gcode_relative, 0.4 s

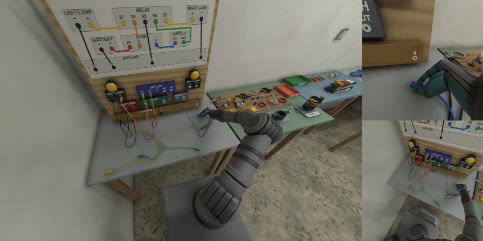R 599 -169 19, 36 56 -75, 85 -53 0, 3, tips 13 25 104, 15 45 106, 5 37 55. Base. Head -15 48. Camera 16 138 669, 65 -17 -74, -26 -97 0

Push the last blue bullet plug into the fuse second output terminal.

G91 G1 X-15.2 Y17.2 Z62.4 A0.0 B0.4 C-6.7 S0.0
M100 (thumb) -0.7 -4.8 1.9
M100 (index) -1.1 5.2 2.0
M100 (middle) 0.0 0.3 1.0
